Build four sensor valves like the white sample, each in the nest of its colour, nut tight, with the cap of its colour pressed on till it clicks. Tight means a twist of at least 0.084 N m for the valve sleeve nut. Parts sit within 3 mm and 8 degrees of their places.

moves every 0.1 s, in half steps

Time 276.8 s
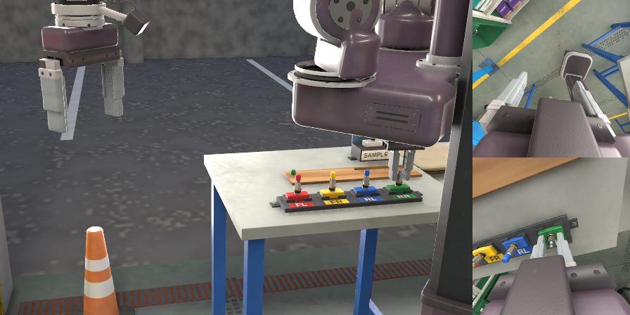C519 R604629582500600500598500521024e612506603 L446555443501600500554500584094e497452452

R500500498498382498500
R500500500500382498500
R500498500500382500500
R502498500500382500500
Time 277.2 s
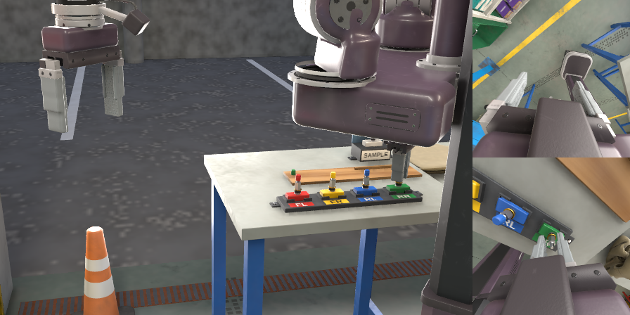C519 R604629582500600500547500588024e612506603 L446555443501600500554500584094e498452452

R502500500500384498500
R500500500500382498500
R500498500500390498500
R500498500500430500500
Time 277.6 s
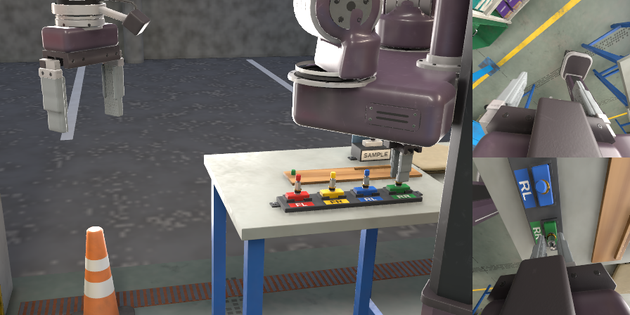C519 R604629582500600500469500595024e612506603 L446555443501600500554500584094e498452452

R500498498500474500500
hold
hold
R500500500500500500476
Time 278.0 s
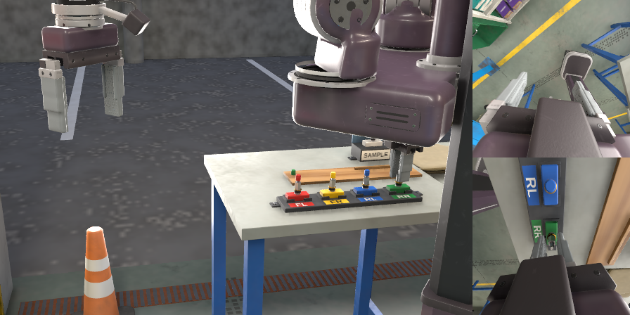C519 R604629582500600500464500593020e612506603 L446555443501600500554500584094e498452452

hold
hold
hold
R502500500500508500500
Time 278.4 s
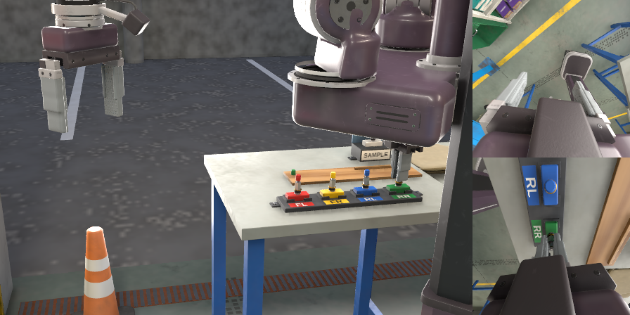C519 R604629582500600500464500593012e612506603 L446555443501600500554500584094e497452452

R502500500500550500500
R500500500500592500500
R500500500502612500500e502504506 Le500502500
R502500500502618500500
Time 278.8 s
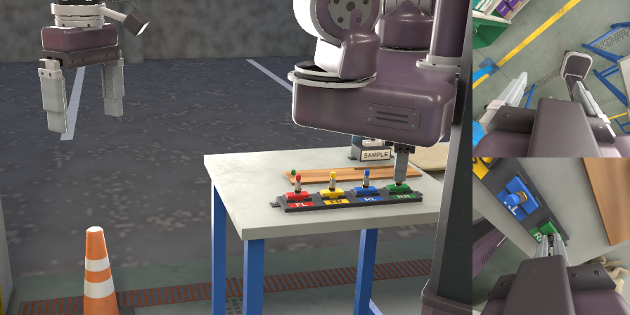C519 R604629582500600500529500596012e612506603 L446555443501600500554499584094e498452452

R502500500500620500500
R502500500500618500500
R502500500502616500500
R502500500502618500500
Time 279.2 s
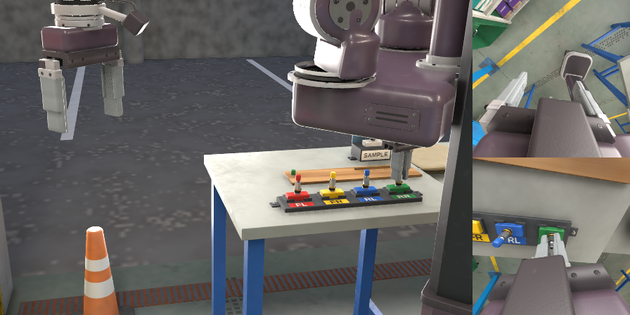C519 R604629582500600500592500539012e612506603 L446555443501600500554499584094e498453452

R502500500502620500500
R502500500502618500500
R502500500500618500500
R502500500500618500500
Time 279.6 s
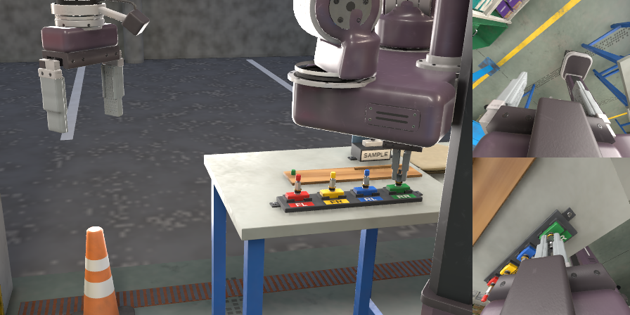C519 R604629582500600499589500454012e612506603 L446555443501600500554499584094e498453452

R502500500502618500500
R502500500502618500500
R502500500502618500500
R502500500502618498500
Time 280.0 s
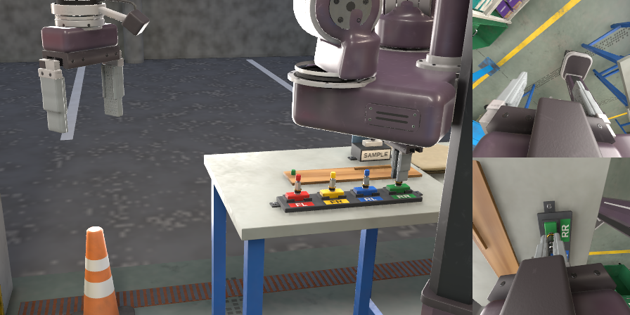C519 R604629582500600500522500403012e612506603 L446555443501600500554499584094e498453452

R502500500500618498500
R502500500500618500500
R502500498502618500500
R502500498502618500500
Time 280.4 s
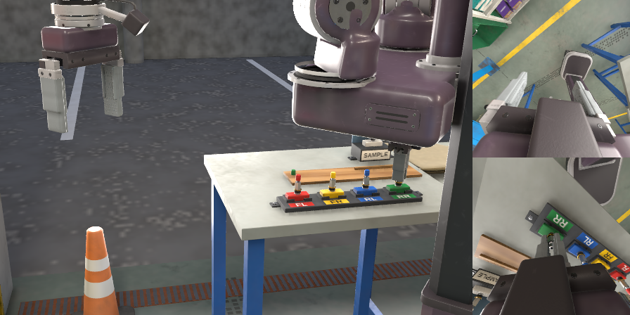C519 R604629582500600500440500420012e612506603 L446555443501600500554499584094e498453452

R502500498500618500500
R502500500500618498500
R502500500500618498500
R502500500502610500500
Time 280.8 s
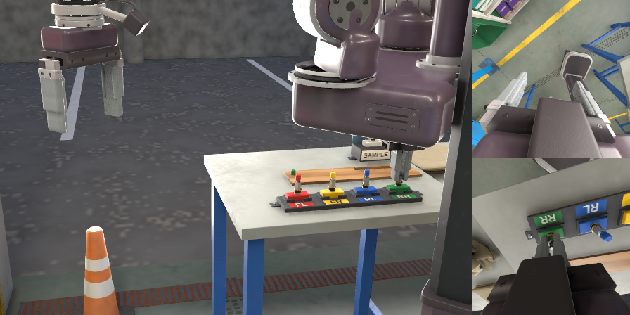C519 R604629582500600500400500494012e612506602 L446555443501600500554499584094e498453452

R502500500502570500500
R502500500500526498500
hold
Re494500502 Le494494498
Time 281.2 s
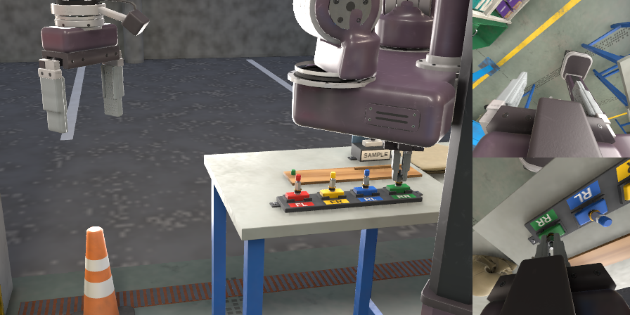C519 R604629582500600500401500515012e612506602 L446555443501600500554500584094e498453452

Re504506510 Le494496498
hold
hold
hold
R502500500500500500512
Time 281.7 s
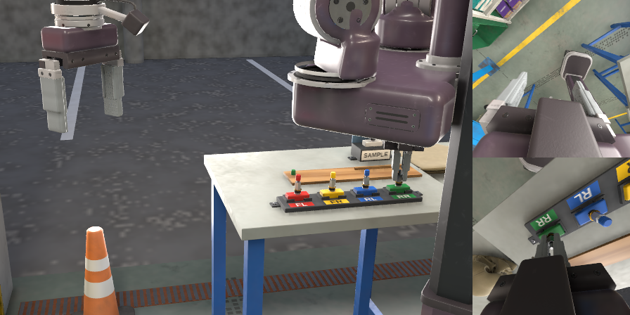C519 R604629582500600500401500515012e612506604 L446555443501600500554499584094e497452452

hold
R500500498
hold
R500498498500490500500
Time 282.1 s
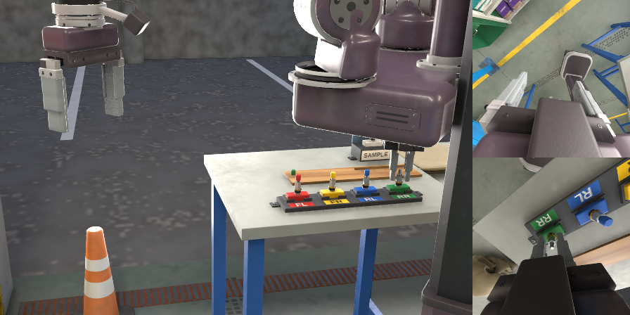C519 R604630582500600500401500515024e612506604 L446555443501600500554500584094e497452452

R500498498500450500500
R500498498500408498500
R500500500500386498500
R500500500498384500500
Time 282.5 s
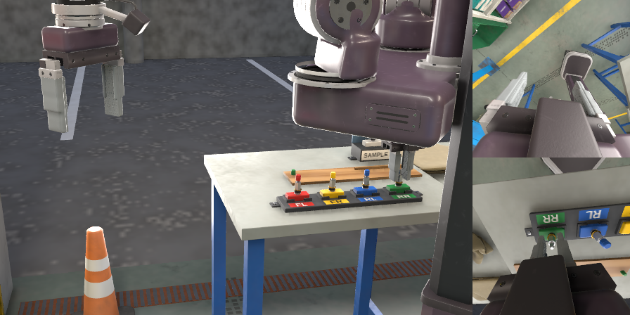C519 R604629582501600500408501460024e612506604 L446555443501600500554500584094e497452452

R500500498498382500500
R500498498500380500500
R500498498500380500500
R500498498498382500500
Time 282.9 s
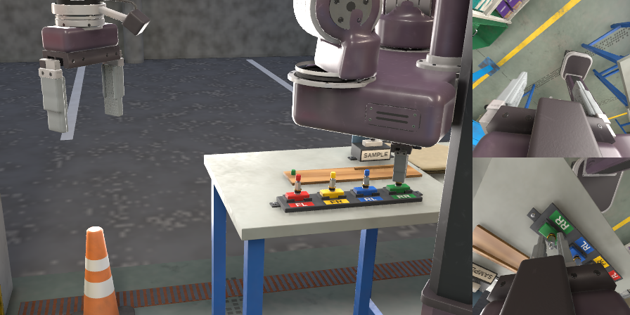C519 R604629582500600500472500404024e612506603 L446555443501600500554500584094e497452452

R500500500498384500500
R500500500500382500500
R500498500500382500500
R502498500500380498500
